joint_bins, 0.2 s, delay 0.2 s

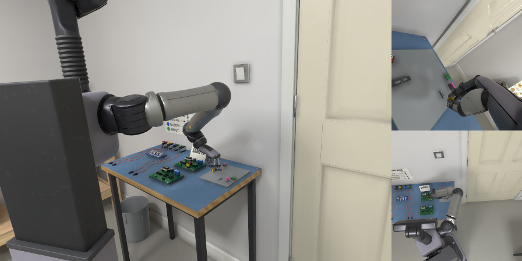R joints 102 51 47 103 75 90 -21, 430 -298 60, 0 0 -100, -26 -97 0, 0, tips 13 33 104, 20 46 106, 5 45 105, -8 35 49. Torso joints 747. Base. Camera -525 -531 495, 92 29 -25, 28 -96 -7

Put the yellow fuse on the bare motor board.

129 109 126 154 103 125 117 0 128 128 128 128 128 128 128 128 128 128 128 128 127 128 128 128
